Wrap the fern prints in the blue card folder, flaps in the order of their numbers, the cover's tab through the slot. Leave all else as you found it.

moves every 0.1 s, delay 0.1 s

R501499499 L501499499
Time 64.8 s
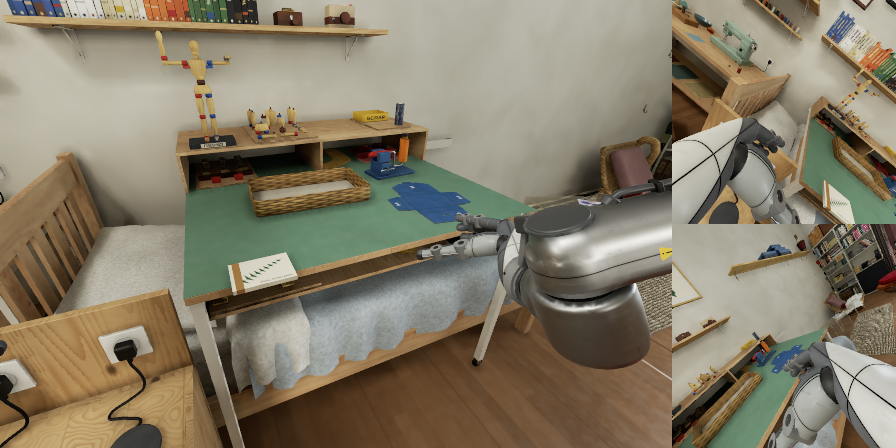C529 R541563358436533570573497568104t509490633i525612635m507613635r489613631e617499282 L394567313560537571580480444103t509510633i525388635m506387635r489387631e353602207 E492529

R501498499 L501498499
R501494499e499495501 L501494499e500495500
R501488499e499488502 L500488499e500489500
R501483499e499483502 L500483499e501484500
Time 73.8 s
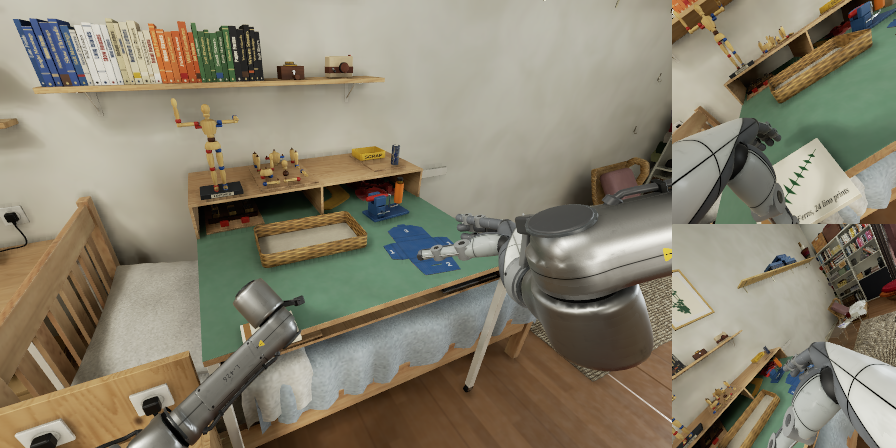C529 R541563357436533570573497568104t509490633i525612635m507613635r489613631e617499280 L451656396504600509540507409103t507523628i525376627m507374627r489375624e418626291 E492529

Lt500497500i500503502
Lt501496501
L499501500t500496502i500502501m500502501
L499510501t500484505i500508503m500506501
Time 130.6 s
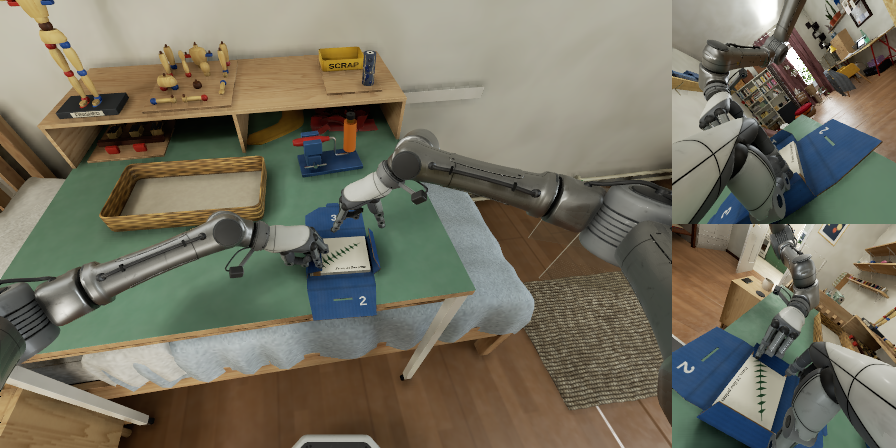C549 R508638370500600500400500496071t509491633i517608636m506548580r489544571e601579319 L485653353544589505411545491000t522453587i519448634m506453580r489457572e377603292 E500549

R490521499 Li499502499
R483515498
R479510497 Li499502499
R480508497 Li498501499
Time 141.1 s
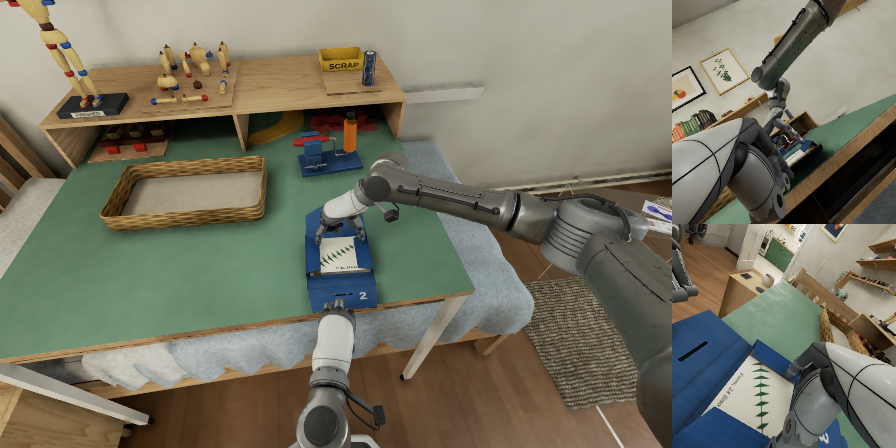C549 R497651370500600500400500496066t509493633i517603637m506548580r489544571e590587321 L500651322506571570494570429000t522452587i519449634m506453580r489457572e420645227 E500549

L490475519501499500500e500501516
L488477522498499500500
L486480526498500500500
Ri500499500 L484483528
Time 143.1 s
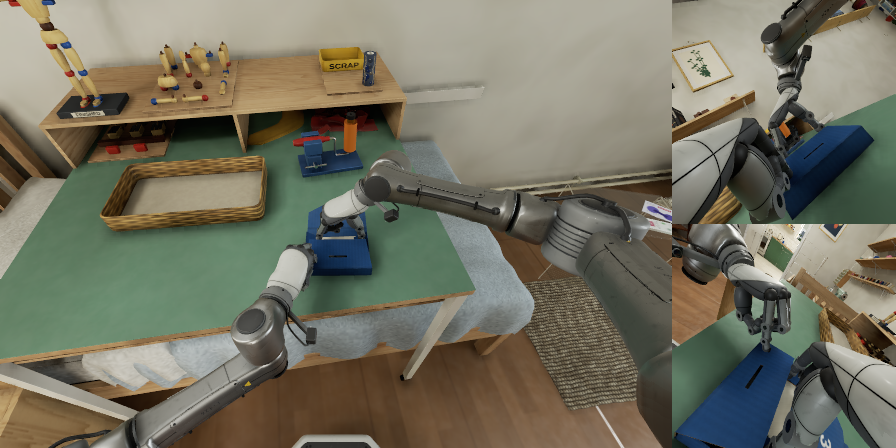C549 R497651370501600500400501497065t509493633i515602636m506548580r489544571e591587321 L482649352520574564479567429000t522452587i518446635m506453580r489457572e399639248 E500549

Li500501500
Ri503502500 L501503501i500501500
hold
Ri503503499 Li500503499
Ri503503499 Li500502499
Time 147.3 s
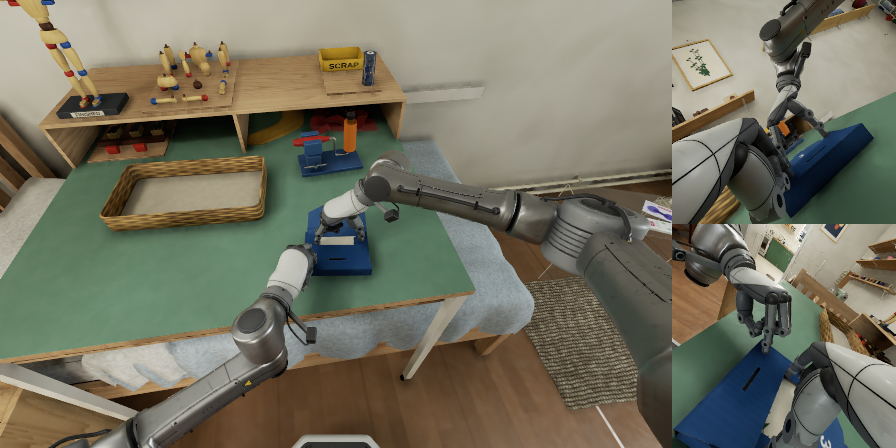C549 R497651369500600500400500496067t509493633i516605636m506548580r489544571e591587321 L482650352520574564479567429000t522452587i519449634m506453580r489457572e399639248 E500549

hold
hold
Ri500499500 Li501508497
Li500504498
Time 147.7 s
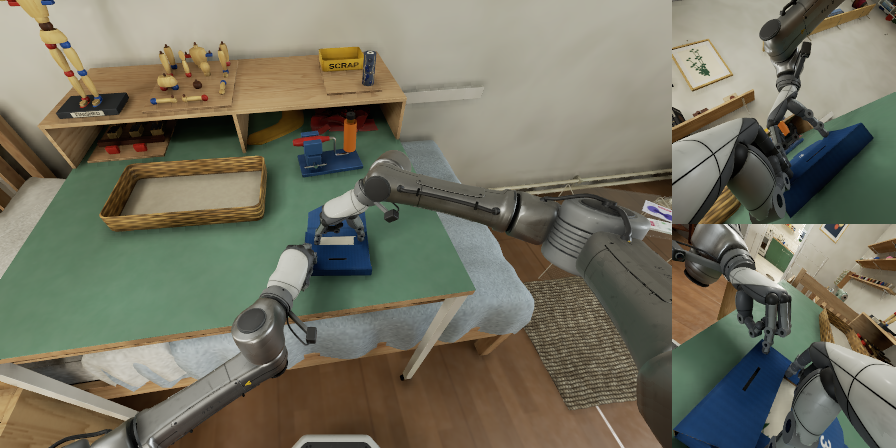C549 R497651369500600500400500496067t509493633i517605636m506548580r489544571e591587321 L482650352520574564479567429000t522452587i519448634m506453580r489457572e399639248 E500549

Ri500498500 Li501506498
Ri500498501 Li501507497
Ri501498501
Ri501498501 Li502509496
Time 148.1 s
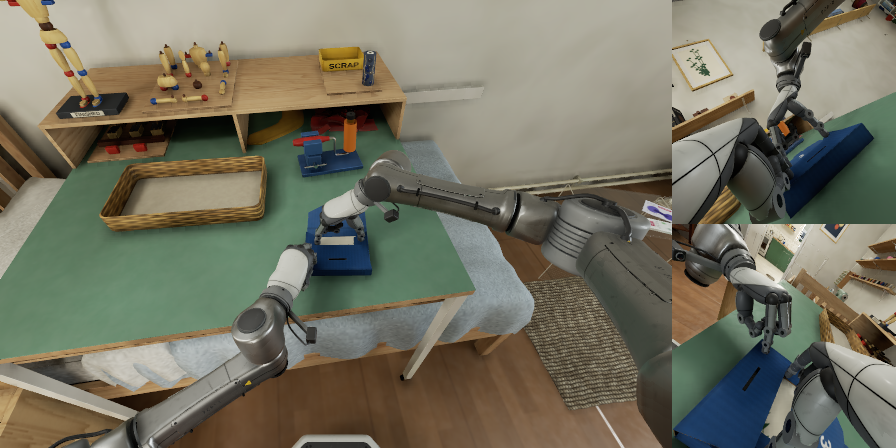C549 R497651369500600500400500496066t509493633i516603636m506548580r489544571e591587321 L482650353520574564479567429000t522452587i519449634m506453580r489457572e399639248 E500549

Li502509496
hold
Li501509496
Ri500501500 Li501509496
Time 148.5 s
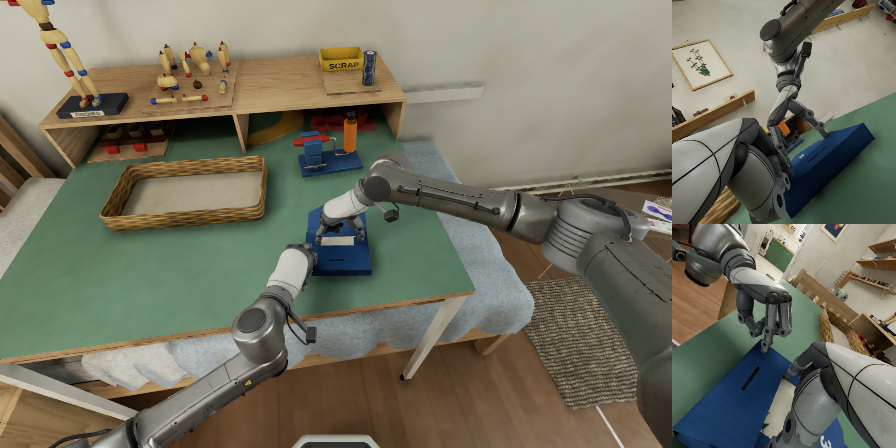C549 R497651369500600500400500496065t509493633i517602637m506548580r489544571e591587321 L482650353520574564479567429000t522452587i520451633m506453580r489457572e399639248 E500549

Li501510496
hold
Ri500502499 Li500511495
Li499510495
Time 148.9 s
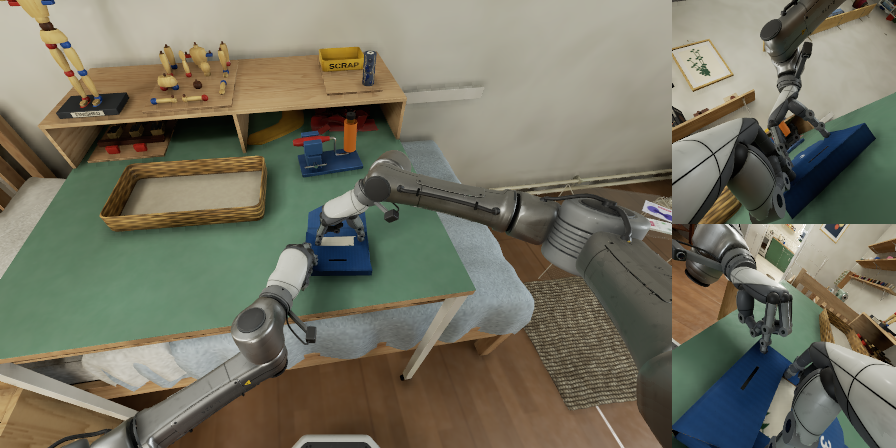C549 R497651369500600500400500496066t509493633i517603637m506548580r489544571e591587321 L481649353520574564479567429000t522452587i522453633m506453580r489457572e399639248 E500549

Ri499503499 Li500509495
R500499500
R500492501 Li501507496
R500486506t501506502i500496501 Li501506497
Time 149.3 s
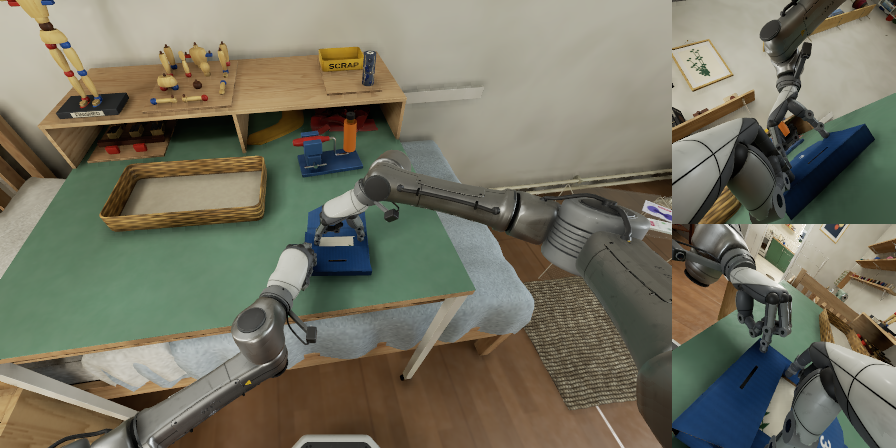C549 R497650369500600500400500496066t509494633i516605636m506548580r489544571e590587321 L482649353520574564479567429000t522452587i520454632m506453580r489457572e399639248 E500549

R500483513502501501500t501508501i500494500 Li501507497
R500485521504502501500t502510500i500492499 Li499508496
R500493527508503501500t502508499i500492498e494494505 Li501510496
R499501531511504502500t502508497i500492496 Li498509496
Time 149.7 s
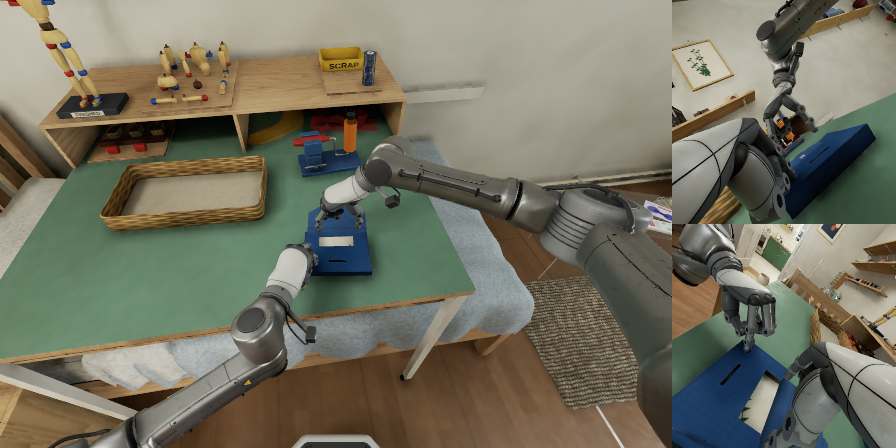C549 R497644375499600503400499497055t511502634i516599636m506548580r489544571e590584323 L481649353520574564479567429000t522452587i523454633m506453580r489457572e399639248 E500549

R500504532511504502500t502508494i500491493 Li499508496
R500505532510504502500t502509491i500491490 Li500506497
R499506530508502501500t502507493i500496495
R499508529t501504495i500496495 Li500505497
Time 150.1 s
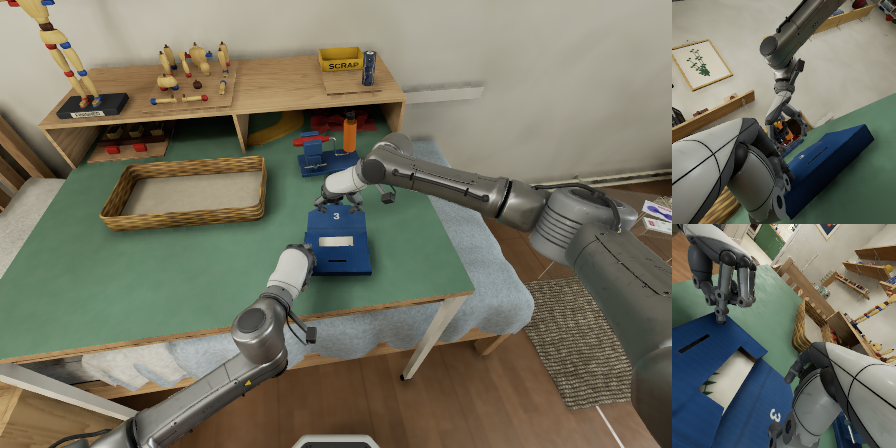C549 R497646392497598518400496503035t513515627i516585626m506548580r489544571e586585324 L482649352520574564479567429000t522453587i520454632m506453580r489457572e398639248 E500549

R498508529502501500500t501503497
R498509529502501500500t500502501i500497499 Li500503498
R499510528502500500500t501513500i502487497m501499497r500500498
R499508523t500499500i500500499m500499500r500499500 Li500504498
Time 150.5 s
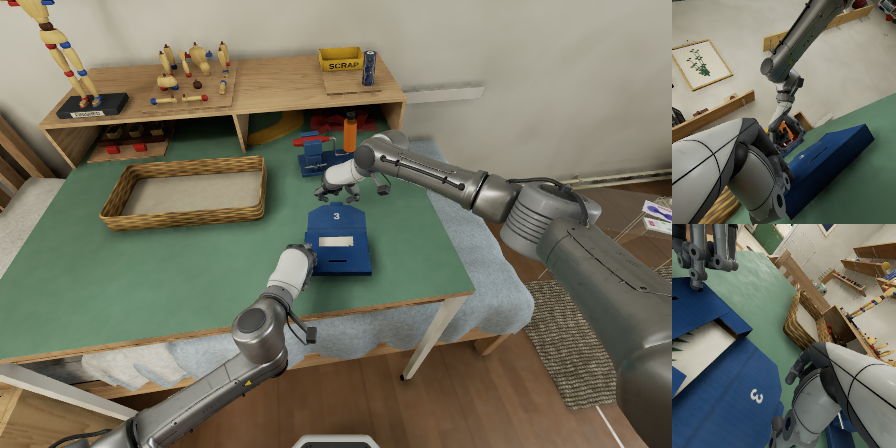C549 R496650403497598521400496504031t514518623i516582624m506548580r489544571e576585327 L482649352520574564479567429000t522452587i519454632m506453580r489457572e399639248 E500549

R499503511t500499498i500503500 Li500505498
Rr500500501
R501499499 Li501506497
hold
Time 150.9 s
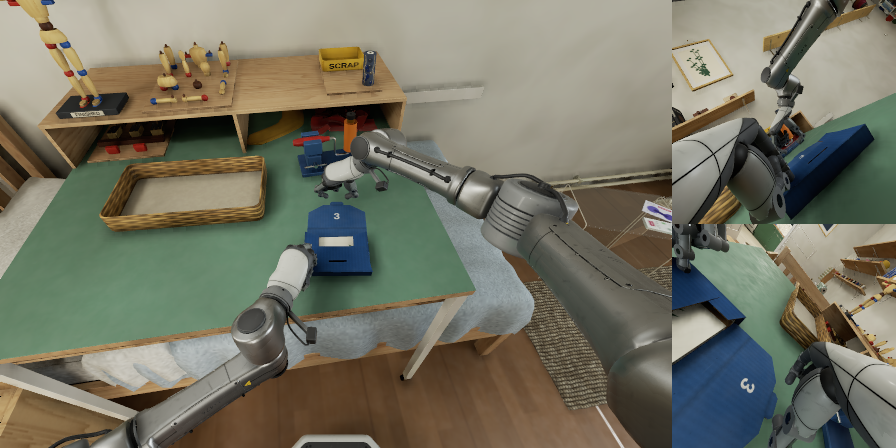C549 R496652409497598522400496503029t515519623i517582624m506546580r489543571e568585328 L482649352520574564479567429000t522452587i519453632m506453580r489457572e399639248 E500549

R500503500
R500512502 Li501507497
R501517502
R500514500 Li501508496
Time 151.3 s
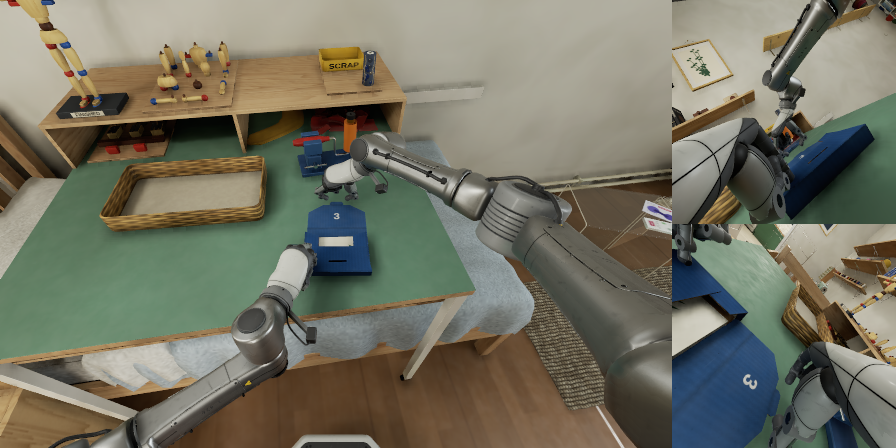C549 R496655410497598522400496504029t515519623i517582624m506547580r489543571e567586328 L482649352520574564479567429000t522452587i519454632m506453580r489457572e399639248 E500549

R500508499
hold
hold
Rt500501500i500499500 Li501508496
R500500499t501505500i500495500
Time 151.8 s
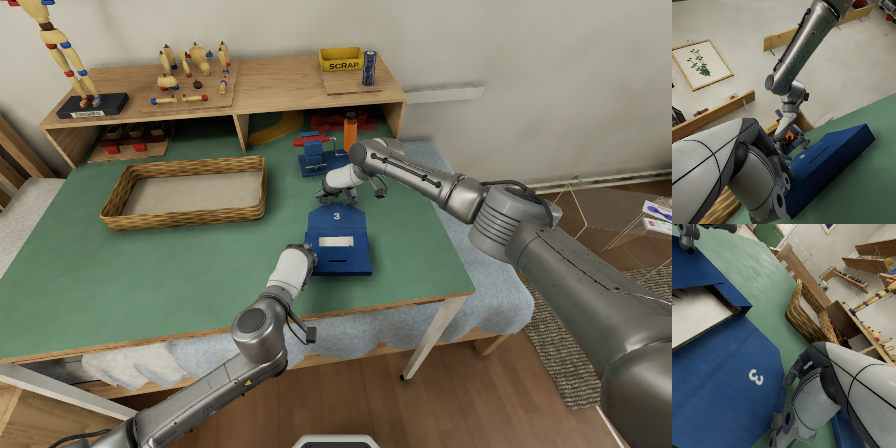C549 R496658411497597522400496504029t515519622i517582624m506547580r489543571e564588328 L482649353520574564479567429000t522452587i520454632m506453580r489457572e399639248 E500549

hold
Ri501495500
Rt501504500i501495500
Ri501495500
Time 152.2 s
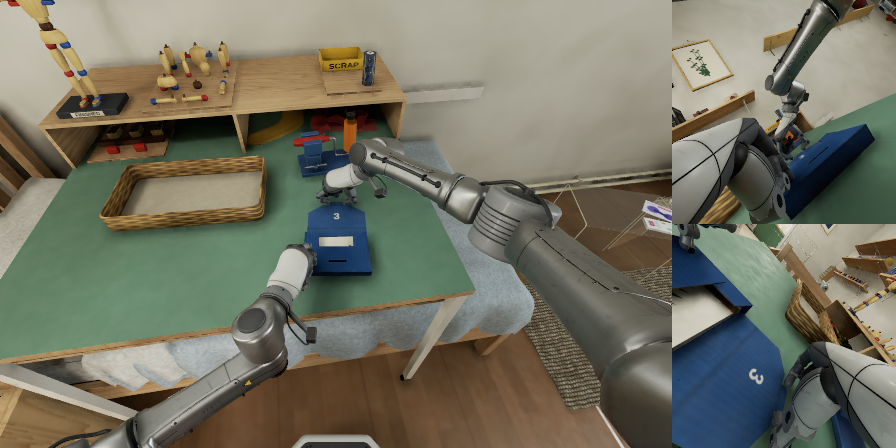C549 R496659411497597522400496504022t515523622i517577624m506546580r489543571e564588328 L482649352520574564479567429000t522452587i520454632m506453580r489457572e399639248 E500549

Rt500504500i500495500
Rt501504501i499500500
Rt501504500
Ri501495498
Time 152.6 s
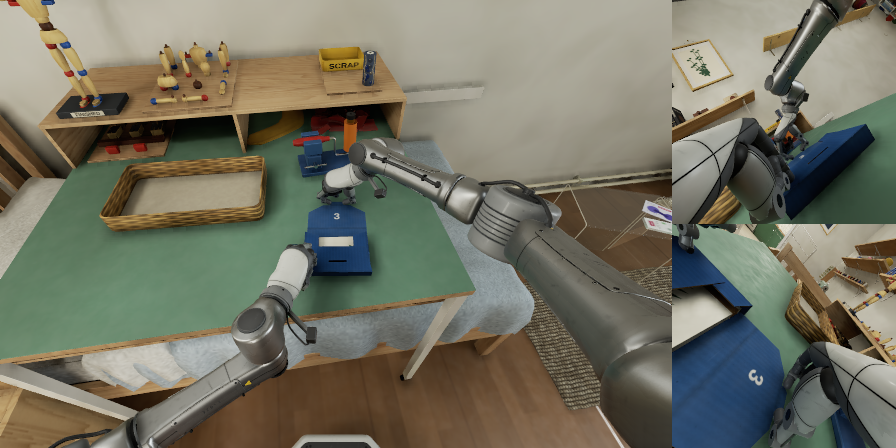C549 R496659411497597522400496504017t516527622i517574624m506546580r489543571e564588328 L482649352520574564479567429000t522452587i520454632m506453580r489457572e399639248 E500549

Rt500509498i502488496m501500497r500500497
Rt501514496i503483493
Rt501515495i503483493m500500496r500500497
Rt501516495i503482493m500500497r500500497
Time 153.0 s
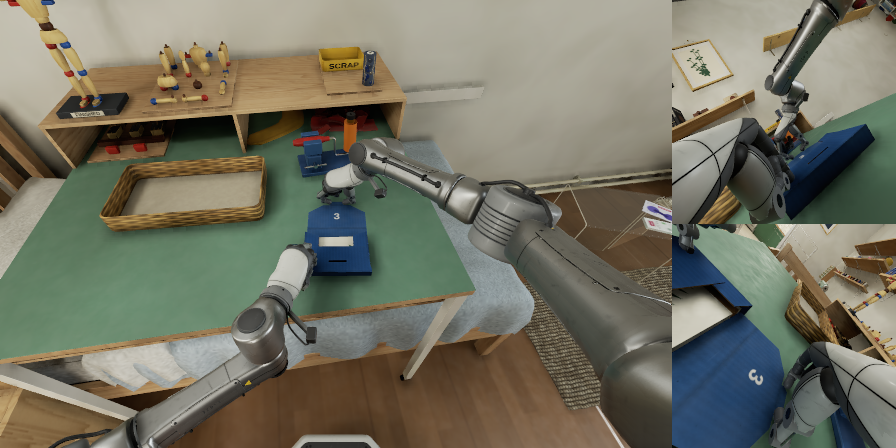C549 R496658411497597522400496504017t516527622i517574624m507547577r489543568e564588328 L482649352520574564479567429000t522452587i520454632m506453580r489457572e399639248 E500549

Rt501516495m500500497r500500497
Rt501516495m500500497r500500497
Rt501516495m500500497r500501497
Rt501516495m500500497r500501497
R500499499501499500500t501516495m500500497r500501497
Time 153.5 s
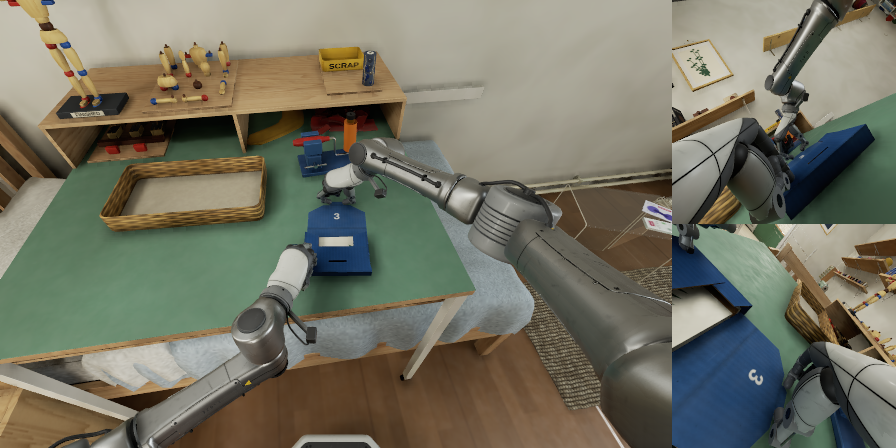C549 R496658411497597522400496504017t516527622i517574624m507547573r489544565e564588328 L482649352520574564479567429000t522452587i520454632m506453580r489457572e399639248 E500549

R500497499503499500500t501516495m500500497r500501497
R501493499505500500500t501516495m500501497
R501489498507500500500t501516495r500501499e517498499
R501486497509500500500t501516495m500501499r500501499
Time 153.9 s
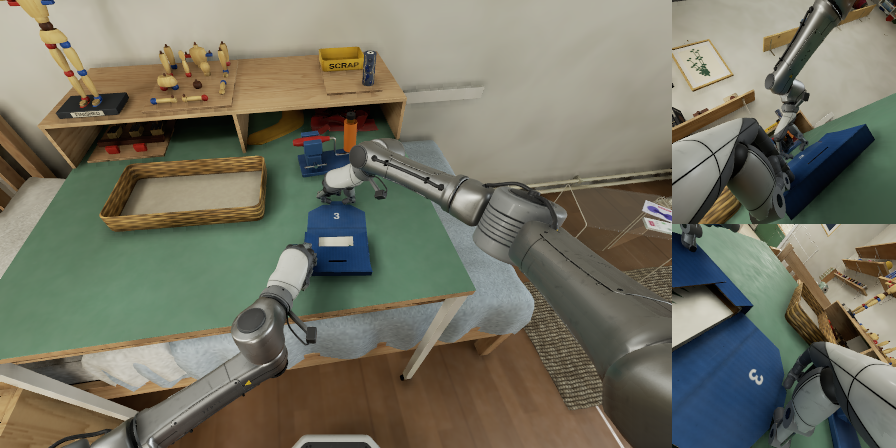C549 R496657411497597526400496503017t516527622i517574624m507547569r489545561e567588327 L482649352520574564479567429000t522452587i520454632m506453580r489457572e399639248 E500549

R501484495511500500500t501516495m500501499
R502483494513500500500t501516495
R501483493513500500500t501516495
R500483492512500500500t501516495
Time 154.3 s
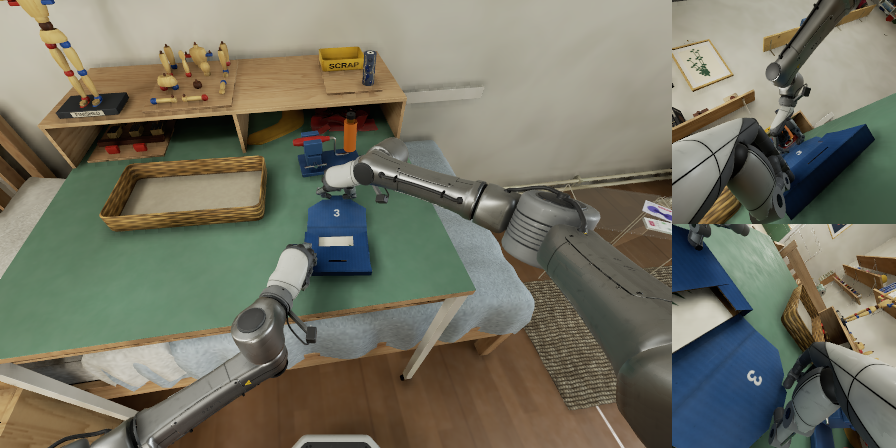C549 R496652410497592539400495503017t516527622i517574624m507548568r489546560e578588325 L482649352520574564479567429000t522452587i520454632m506453580r489457572e399639248 E500549

R499485490512499500500t500508499i501493499
R500485489513499500500t498493504i498509506m500499506r500498505
R500490492509500501500t499495504i499506506m500499513r500497511
Rt499499503i499502504
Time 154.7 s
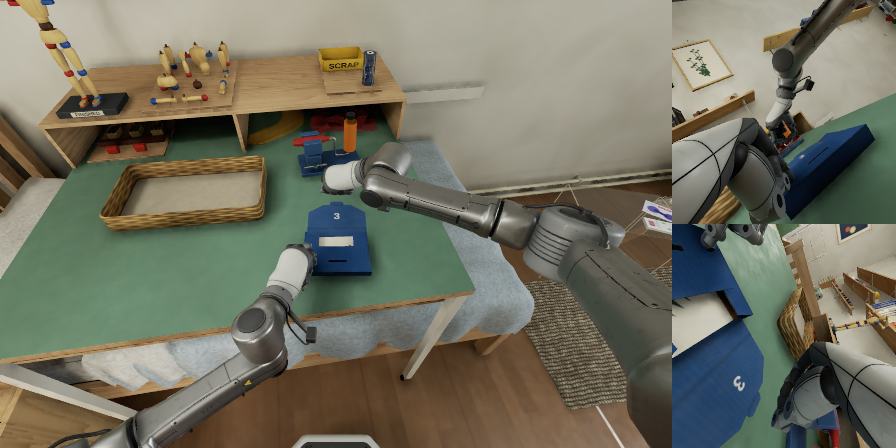C549 R496643406497582558400495501000t519542619i520557619m507548569r489546561e586593320 L482649352520574564479567429000t522452587i520454632m506453580r489457572e399639248 E500549

R500500499501500500500
Rt500504500i500495500
Rt501505500i501495500r500500501
Rt501505500
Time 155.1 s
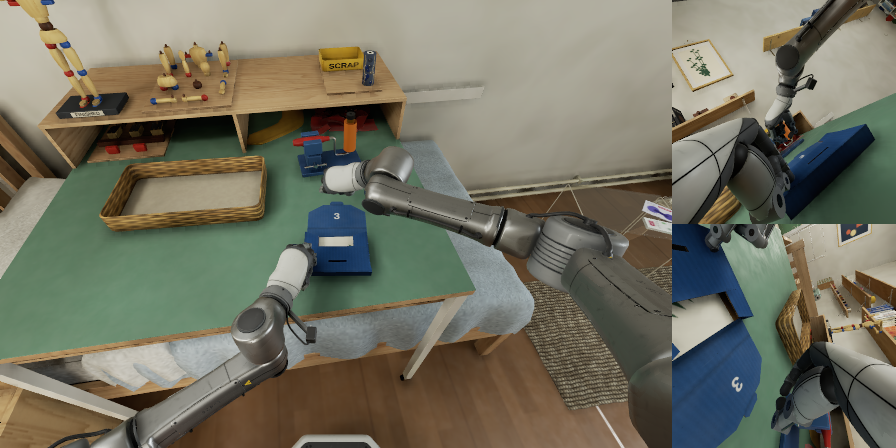C549 R496643406496580560400495501000t518541622i519560624m507547580r489543571e587595318 L482649352520574564479567429000t522452587i520454632m506453580r489457572e399639248 E500549

Rt500501499i500498499 L500499499500500500500
Rt501508497i501492496m500500498r500501498
Rt501513494i502486492m500500496r500500497
Rt501516493i503485491r500500497
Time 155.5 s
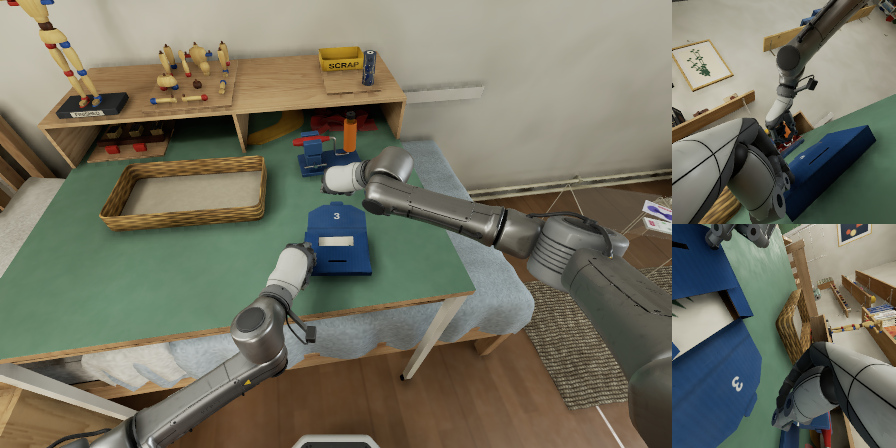C549 R496643406496580560400495501000t519544622i520557623m507547580r489543571e587595318 L482649352520574564479567429000t522452587i520456631m506453580r489457572e398638248 E500549

Rt501515493m500500497r500500497
R500497497501500500500t501507497i499492495m500500497r500500497 L500503498
R500494495504500500500t500501500i499498499m500500497r500500497 L500506498500500501500
R500490492508500500500t500499500i500500499m500500497r500501497 L500507498
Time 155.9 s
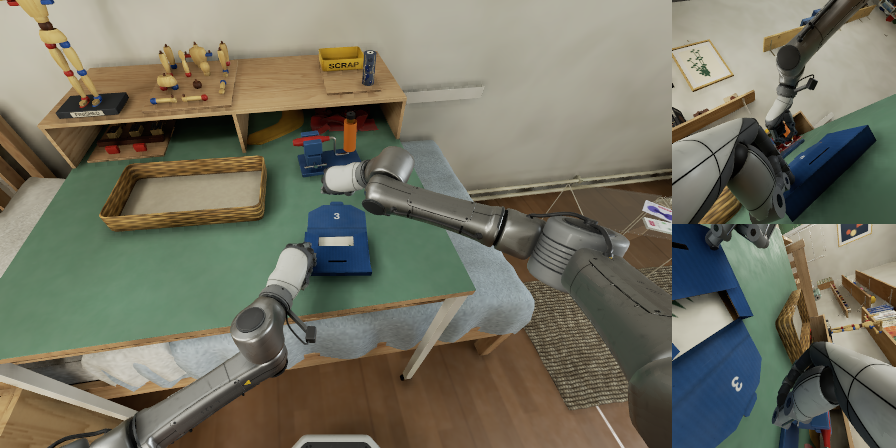C549 R496642405497579561400495501000t519545621i520556623m507547575r489544567e588595318 L482649352520574564479567429000t522452587i520456631m506453580r489457572e399639247 E500549

R500488488512500500500m500500497r500501497 L500506498
R500487485514500500500r500501499
R500488484514500500500m499500500
R500489485514500501500m500500501r500500501
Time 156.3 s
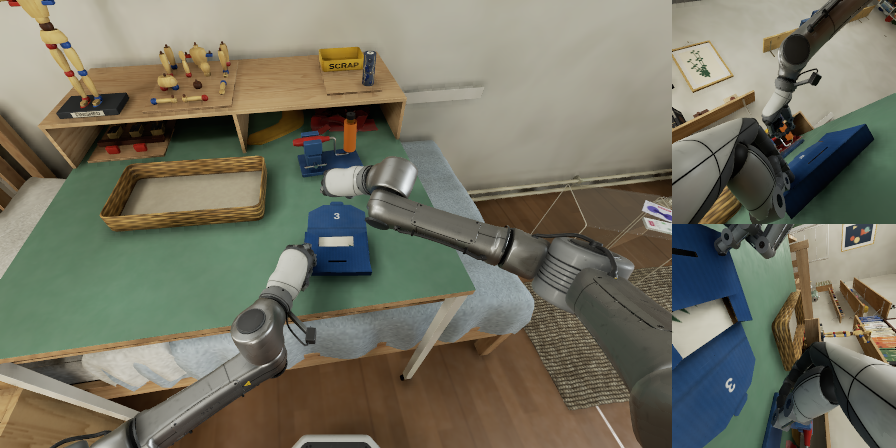C549 R497637402496569572400495500000t519543622i520557623m507547572r489545564e591602312 L482649352520574565479568429000t522452587i520454632m506453580r489457572e399639247 E500549

R500491486513500500500r500500501
R500494489509500500500t500499500i500501500m500500502r500500501
R500497494t499490501i499510501m500499503r500499503
Rt497481501i498520501m500500506r500499506
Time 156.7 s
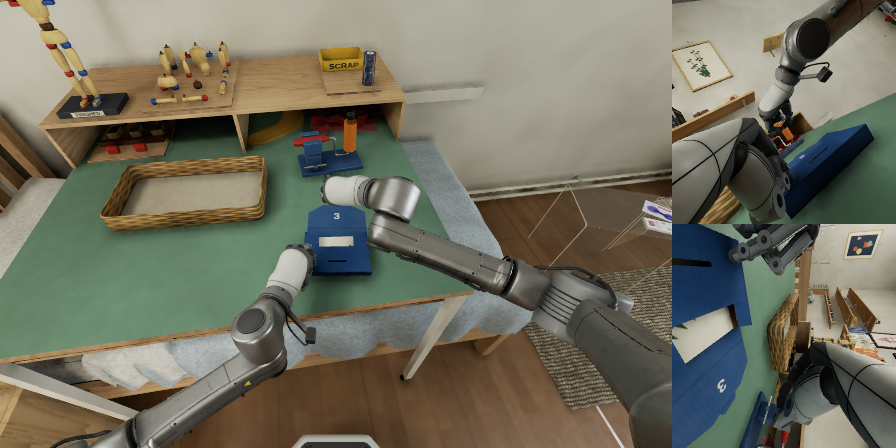C549 R497632396496555583400494499000t518543622i520557623m507547573r489545565e592612304 L482649353520574565479568429000t522452587i520454632m506453580r489457572e399639248 E500549

Rt497480500i497521500m500500506r500499506
hold
hold
Ri500501500
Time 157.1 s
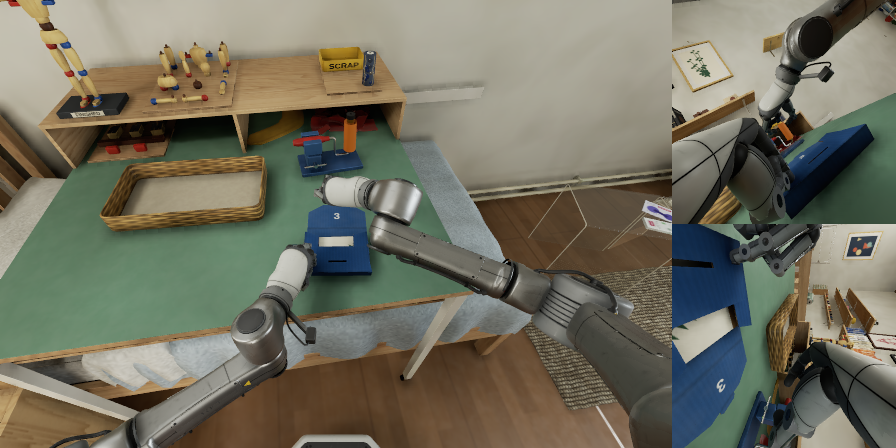C549 R497632396496555584400494499021t515525622i517577624m507547579r489543571e592612303 L482649352520574565479568429000t522452587i520454632m506453580r489457572e399639248 E500549

hold
R500500500497502501500t500501500
R502500502492506503500i500499500
R503500503488509504500
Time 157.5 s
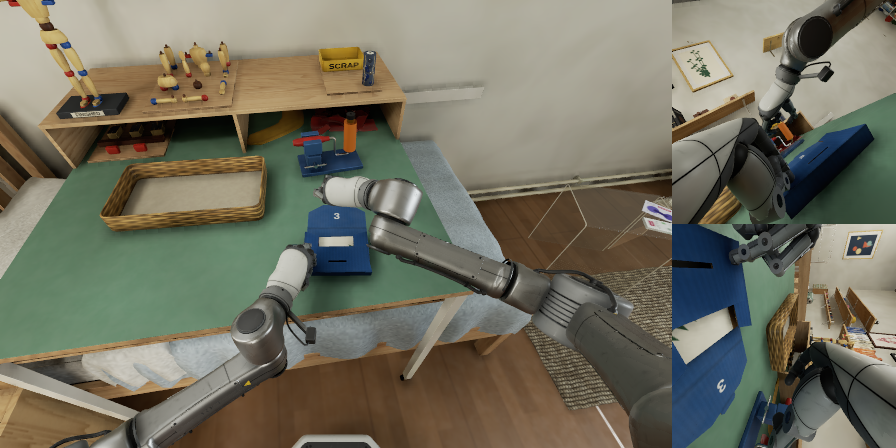C549 R497632396497556583400493500026t515521622i517580623m507547580r489543571e592612303 L481649353520574565479568429000t522452587i520454632m506453580r489457572e399639248 E500549

R503499502486510505500
R504499502486510505500
R504500503486510504500
R504499504486510504500
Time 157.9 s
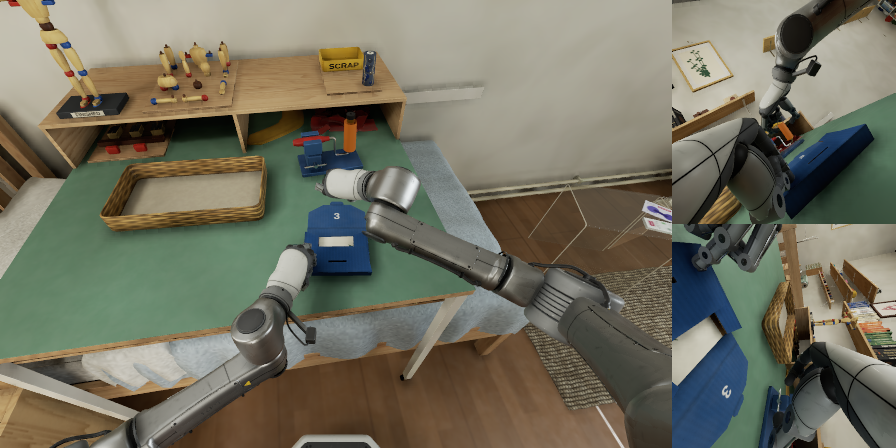C549 R499633397503571570402488516025t515522622i517579623m507547580r489543571e589611306 L482649352520574565479568429000t522452587i520454632m506453580r489457572e399639248 E500549

R504500503486510505500
R505500503486510505500
R505500503486510505500
R504500504486510505500
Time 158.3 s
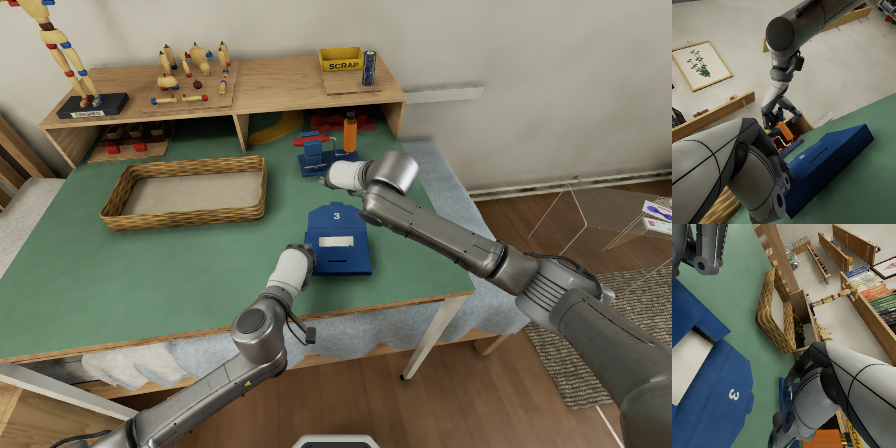C549 R501634398507585552407487534025t515522622i517579623m507547580r489543571e586609309 L482649352520574565479568429000t522452587i520454632m506453580r489457572e399639248 E500549

R504500504486510504500
R504500503486510504500
R504501503486510505500
R504501504486510505500
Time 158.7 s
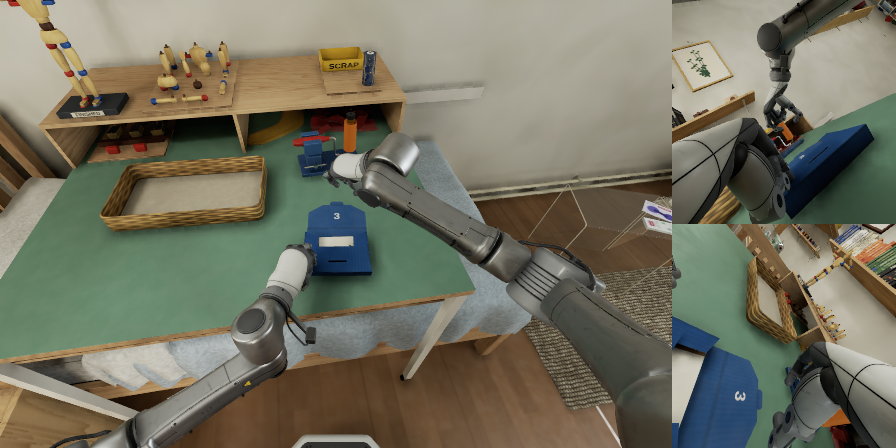C549 R503635399507595531414489550025t515522622i517579623m507547580r489543571e582607312 L482649352520574565479568429000t522452587i520454632m506453580r489457572e399639248 E500549

R504501504486510504500
R504501504487510504500
R504502504487510505500
R504503504489512504500
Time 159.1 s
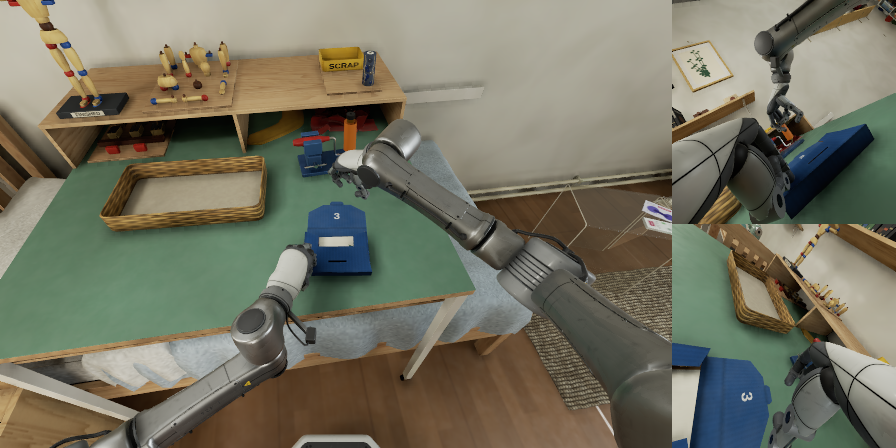C549 R504636400503599510424496564025t515522622i517579623m507547580r489543571e579605315 L482649352520574565479568429000t522452587i520454632m506453580r489457572e399639247 E500549

R503504504494515501500
R502505504498517499500
R502506504499518499500
R501507504500518499500
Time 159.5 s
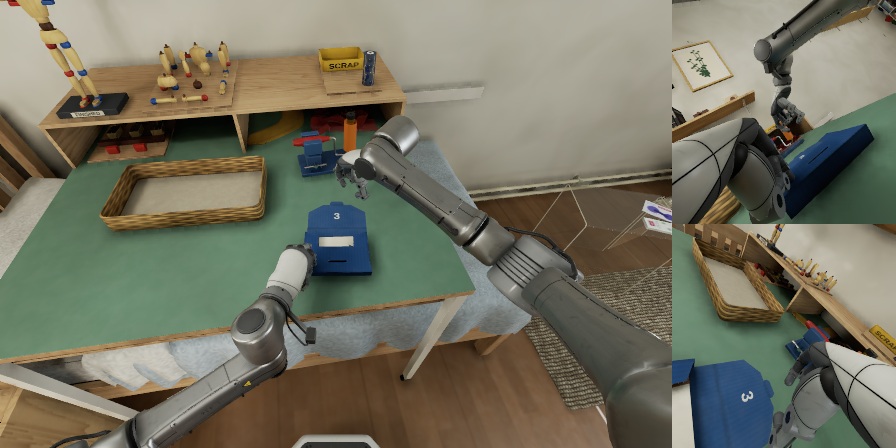C549 R505638401500600498439502580025t515522622i517579623m507547580r489543571e575605316 L482649352520574565479568429000t522452587i520454632m506453580r489457572e399639247 E500549

R501508505500517499500
R500508504499517499500
R500508504499518499500
R500508503499518499500
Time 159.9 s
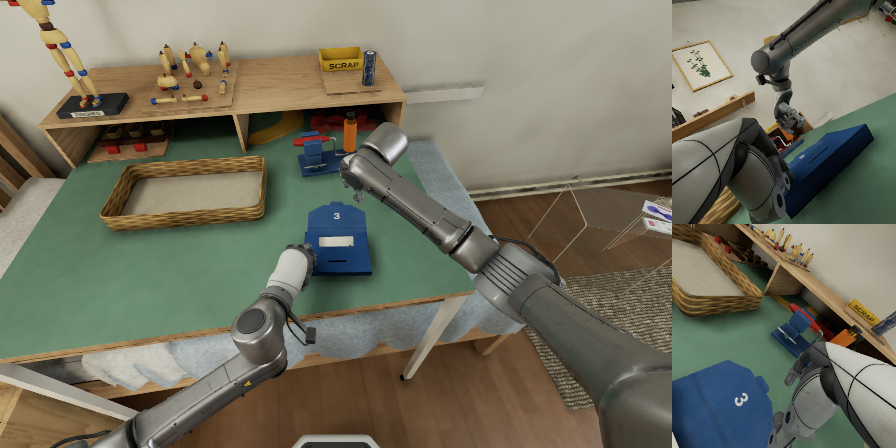C549 R506641403501600496463503593025t515522622i517579623m507547580r489543571e569609314 L482649352520574565479568429000t522452587i520454632m506453580r489457572e399639247 E500549

R500510503497517498500
R498515503495516498500
R497520502492515499500
R498517501493511499500
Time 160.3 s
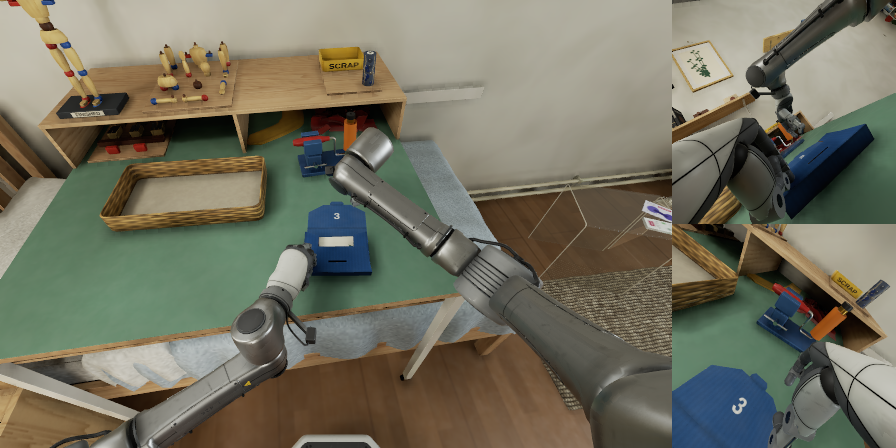C549 R506647405501600491488509599025t515522622i517579623m507547580r489543571e561610315 L482649352520574565479568429000t522452587i520454632m506453580r489457572e399639248 E500549

R499507500497505499500
R500501499
hold
hold
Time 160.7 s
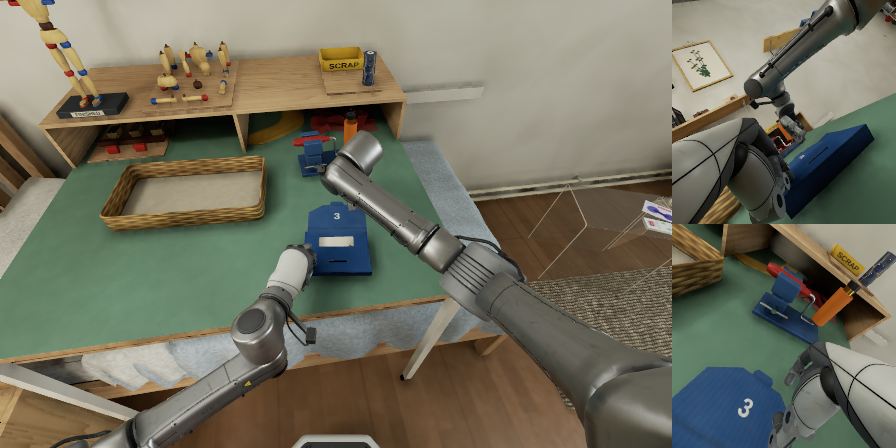C549 R505651405500599485499515599025t515522622i517579623m507547580r489543571e556609315 L482649352520574565479568429000t522452587i520454632m506453580r489457572e399639247 E500549

hold
hold
R501499500
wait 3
R499499500501492500500t499497500i499503500
R497500500502485500500
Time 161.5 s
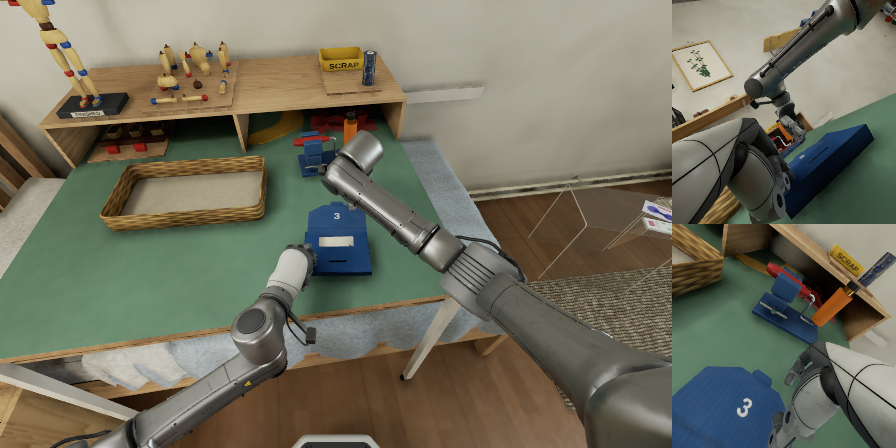C549 R505651405501599485499515599025t515522622i517579623m507547580r489543571e556609315 L482649352520574565479568429000t522452587i520454632m506453580r489457572e399639247 E500549

R496501501503483501500
R496500501503482501500i500501500
R497500501503482501500
R497500501503483501500
